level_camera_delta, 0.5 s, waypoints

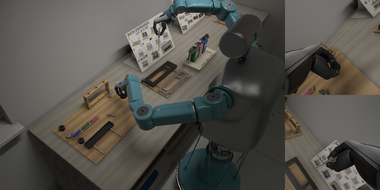R 110 801 1324, 0 100 0, -90 0 43, 7, tips 15 35 124, 24 58 125, 7 56 125. L -117 1058 1029, 0 100 0, 72 0 -70, 24, tips 15 -28 124, 24 -67 125, 6 -67 125. Base. Camera 1139, 0 72 70, 100 -1 0

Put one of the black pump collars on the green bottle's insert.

R500500500500500500493t501506499i499496499m500498499 L540353458500462500485t501481494i499509498m500509497
